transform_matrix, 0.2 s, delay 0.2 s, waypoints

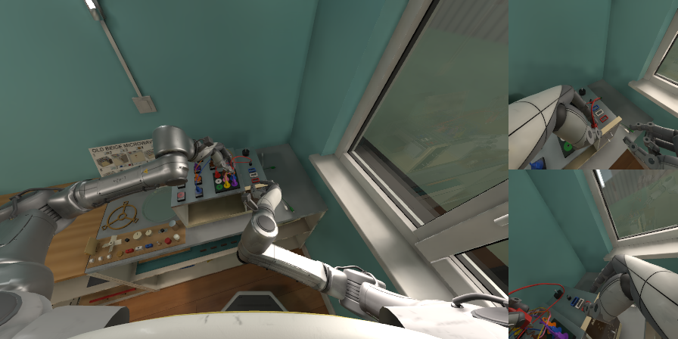R 511 -14 1115, 75 44 -50, 50 -86 0, 11, tips 15 32 134, 17 70 135, 7 47 80, -11 43 71. L 537 83 1179, -16 -53 -84, -99 6 15, 0, tips 17 -40 134, 18 -61 135, 7 -48 68, -11 -46 60. Base. Head 0 49. Camera 133 2 1636, 66 0 -75, 0 -100 0
right matrix: 0.433 0.505 0.747 0.511 0.253 -0.863 0.437 -0.014 0.865 0.000 -0.502 1.115; gripper: 0.011; thumb: 0.015 0.032 0.134; index: 0.017 0.070 0.135; middle: 0.007 0.047 0.080; ring: -0.011 0.043 0.071
left matrix: 0.029 -0.987 -0.158 0.537 -0.848 0.060 -0.527 0.083 0.530 0.149 -0.835 1.179; gripper: 0.000; thumb: 0.017 -0.040 0.134; index: 0.018 -0.061 0.135; middle: 0.007 -0.048 0.068; ring: -0.011 -0.046 0.060
base: 0.000 0.000 0.000
head: 0.001 0.850

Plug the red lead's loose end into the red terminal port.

right matrix: 0.425 0.504 0.752 0.511 0.255 -0.864 0.434 -0.014 0.869 0.007 -0.495 1.115; thumb: 0.015 0.031 0.134; index: 0.016 0.070 0.135; middle: 0.006 0.047 0.079; ring: -0.011 0.044 0.071
left matrix: -0.103 -0.993 -0.059 0.535 -0.866 0.118 -0.486 0.090 0.489 0.002 -0.872 1.189; thumb: 0.021 -0.068 0.122; index: 0.022 -0.034 0.122; middle: 0.007 -0.047 0.069; ring: -0.011 -0.045 0.061
head: -0.001 0.850
